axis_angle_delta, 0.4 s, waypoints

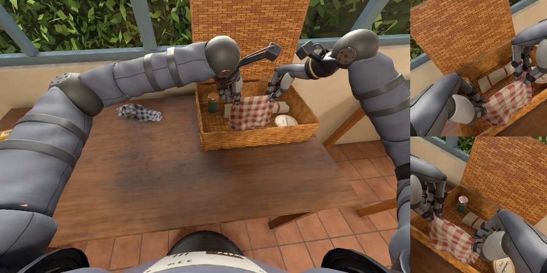R 554 -218 265, -7 27 -96, 97 25 0, 0, tips 14 38 124, 21 51 126, 4 52 125, -12 46 121, -27 69 109. L 541 -105 265, -1 -29 -96, -100 3 0, 1, tips 14 -36 125, 22 -49 125, 4 -54 125, -12 -47 121, -27 -49 109. Base. Head 0 52. Camera 126 0 594, 62 0 -79, 0 -100 0

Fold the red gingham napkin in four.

right position: -4.2 -0.5 -1.7; rotation: 0.45 0.79 0.42 0.2; thumb: 0.3 1.8 -0.6; index: -0.2 -1.3 -0.5; middle: 0.0 -0.4 -0.2; little: 0.0 0.0 0.0
left position: -4.3 -0.5 -1.7; rotation: 0.40 0.79 -0.47 0.2; gripper: 0.0; thumb: 0.2 -1.2 -0.4; index: -0.1 0.6 -0.2; middle: 0.0 0.1 0.0; ring: 0.0 0.0 0.0; little: 0.0 0.0 0.0
base: 0.0 0.0 0.0
